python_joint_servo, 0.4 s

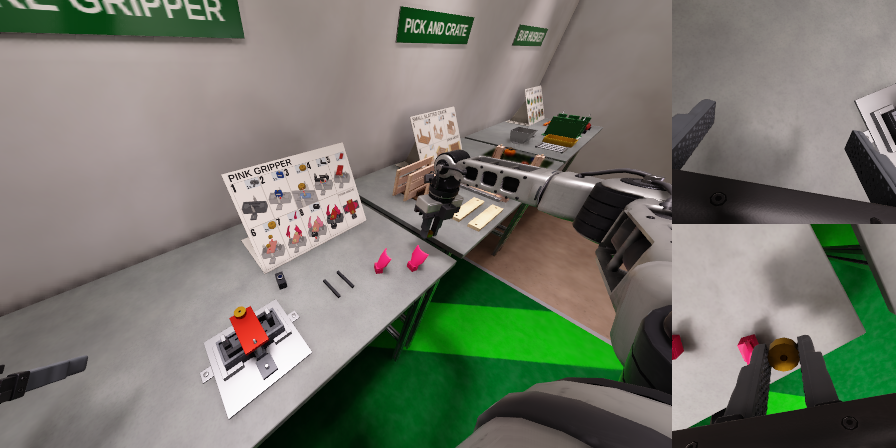R joints 70 68 -77 71 -94 82 9, 456 -499 103, 0 1 -100, -12 -99 -1, 24. L joints -1 57 6 132 -122 79 14, 410 296 176, 55 -20 -81, -34 -94 0, 110. Torso joints 439. Base. Camera 118 -37 525, 71 -34 -61, -43 -90 0
right.servo_j([1.221, 1.195, -1.346, 1.241, -1.647, 1.436, 0.157])
right.gripper.move(0.024)
left.servo_j([-0.026, 1.002, 0.109, 2.303, -2.124, 1.383, 0.237])
left.gripper.move(0.110)
torso.move(0.439)
base.move(0.000, 0.000, 0.000)

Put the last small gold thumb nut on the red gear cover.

right.servo_j([1.302, 1.095, -1.391, 1.336, -1.642, 1.501, 0.054])
right.gripper.move(0.000)
left.servo_j([-0.026, 1.003, 0.111, 2.304, -2.123, 1.383, 0.237])
